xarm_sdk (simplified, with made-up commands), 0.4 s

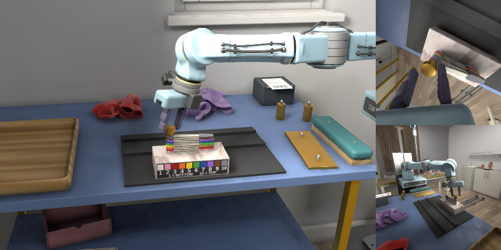R 828 126 128, 26 0 -97, -80 -57 -22, 38. Camera 960 1059 547, -16 -90 -41, -99 17 1
arm.set_servo_cartesian([827.9, 125.5, 128.4, -167.5, -8.2, -56.4])
arm.set_gripper_position(453)

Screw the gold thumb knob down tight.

arm.set_servo_cartesian([837.9, 118.9, 130.8, -177.9, -18.3, -12.4])
